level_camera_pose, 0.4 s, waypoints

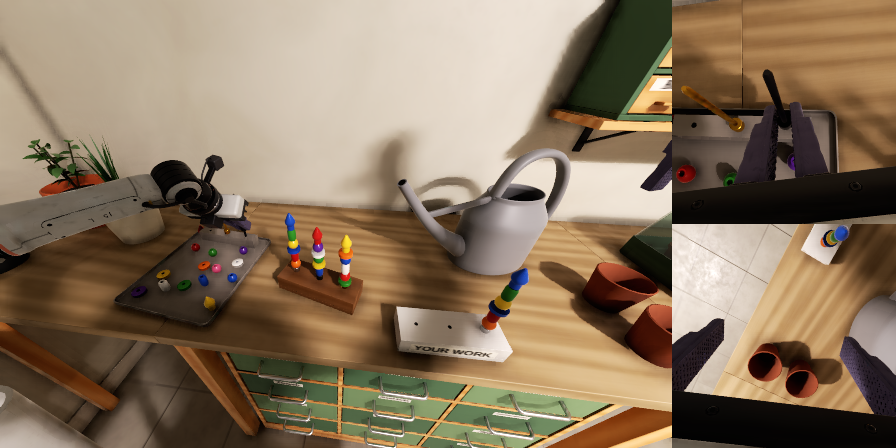R 418 116 192, 0 100 0, -24 0 97, 128. L -266 369 522, 5 79 62, 100 0 -8, 15. Base. Head 6 35. Camera 443, 0 57 82, 100 0 0
R605529298500600500476500597128 L434592381505579562600500492015 B500500500 E500500

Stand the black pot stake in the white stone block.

L433579379505579562600500492000
